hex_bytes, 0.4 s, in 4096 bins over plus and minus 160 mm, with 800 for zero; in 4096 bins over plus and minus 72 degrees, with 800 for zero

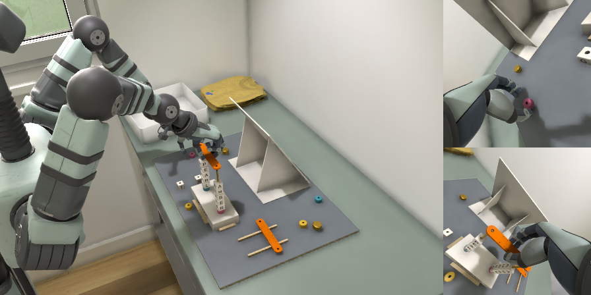R -81 668 907, 1 100 2, 92 -1 39, 19, tips 13 22 105, 20 53 106, 5 54 105, -8 34 52. L -159 828 1156, 0 100 0, -94 0 -34, 35, tips 12 -16 105, 20 -63 106, 6 -63 105, -9 -34 55. Base. Camera 1629, -4 58 81, 100 7 0

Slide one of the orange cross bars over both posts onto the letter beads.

7F38068E6800800800F628008008008008008008008008008008008007FC8038E57F77F37F290C800800800800800800800800800800800800800800800
